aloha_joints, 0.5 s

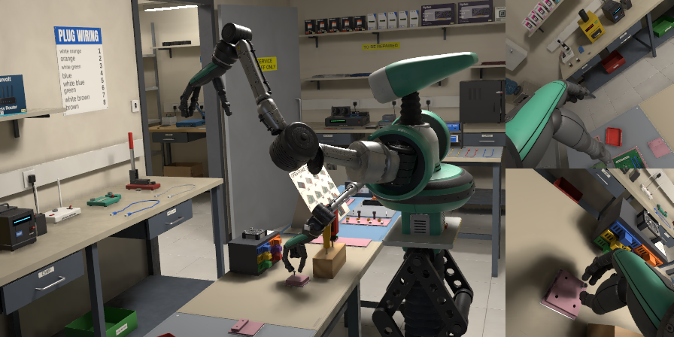R joints 54 43 -92 113 16 -74 91, 412 -101 44, 0 -1 -100, 99 -12 0, 17, tips 15 31 124, 24 63 125, 6 63 126, -10 40 66, -21 39 59. L joints 105 48 -45 78 68 -113 19, 482 331 624, 0 0 -100, -100 1 0, 96, tips 15 12 123, 21 -106 124, 4 -106 125, -13 -107 122, -28 -104 102. Torso joints 406. Base. Camera -283 1816 763, 39 -90 -18, -92 -39 -6
[1.837, 0.835, -0.782, 1.358, 1.195, -1.974, 0.339, 1.00, 0.015, 0.012, 0.123, 0.021, -0.106, 0.124, 0.004, -0.106, 0.125, -0.013, -0.107, 0.122, -0.028, -0.104, 0.102, 0.943, 0.756, -1.608, 1.974, 0.272, -1.298, 1.592, 0.18, 0.015, 0.031, 0.124, 0.024, 0.063, 0.125, 0.006, 0.063, 0.126, -0.010, 0.040, 0.066, -0.021, 0.039, 0.059, 0.406, 0.000, 0.000, 0.000]

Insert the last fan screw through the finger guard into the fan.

[1.837, 0.835, -0.782, 1.358, 1.195, -1.974, 0.339, 1.00, 0.015, 0.012, 0.123, 0.021, -0.106, 0.124, 0.004, -0.106, 0.125, -0.013, -0.107, 0.122, -0.028, -0.104, 0.102, 0.936, 0.751, -1.611, 1.963, 0.263, -1.287, 1.593, 0.13, 0.015, 0.033, 0.124, 0.024, 0.060, 0.125, 0.006, 0.058, 0.125, -0.010, 0.040, 0.065, -0.021, 0.039, 0.060, 0.406, 0.000, 0.000, 0.000]
